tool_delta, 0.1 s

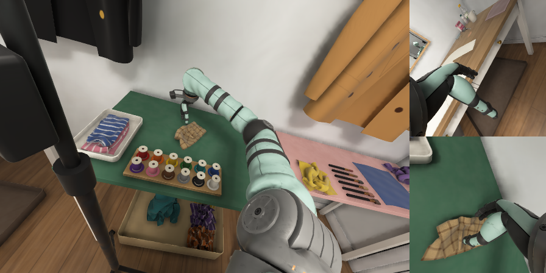R 23 419 590, 20 94 -29, -22 33 92, 53, tips 13 7 105, 18 71 106, 3 72 105. L -540 329 31, 0 100 0, 89 0 -46, 81, tips 13 10 103, 18 -89 104, 3 -89 105. Base. Head -55 30. Camera 497, 17 63 76, 97 -26 0

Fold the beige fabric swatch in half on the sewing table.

R492495503497503512501t500500500i500500500m500500500 L500500500 B500500500
